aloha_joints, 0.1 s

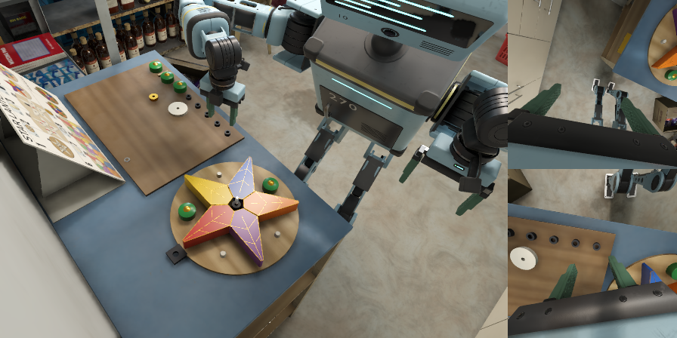R joints 132 72 -89 135 -81 95 52, 371 -299 86, 0 1 -100, -19 98 1, 58. L joints 157 57 -89 122 -58 104 -111, 377 251 238, 0 0 -100, 0 -100 0, 110. Torso joints 327. Base. Camera 934 151 784, -53 -30 -79, -59 80 9
[2.733, 1.002, -1.561, 2.129, -1.014, 1.820, -1.941, 1.00, 2.306, 1.259, -1.554, 2.352, -1.405, 1.653, 0.912, 0.53, 0.327, 0.000, 0.000, 0.000]

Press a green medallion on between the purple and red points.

[2.732, 1.002, -1.562, 2.130, -1.015, 1.820, -1.940, 1.00, 2.288, 1.483, -1.519, 2.348, -1.413, 1.700, 0.566, 0.53, 0.327, 0.000, 0.000, 0.000]
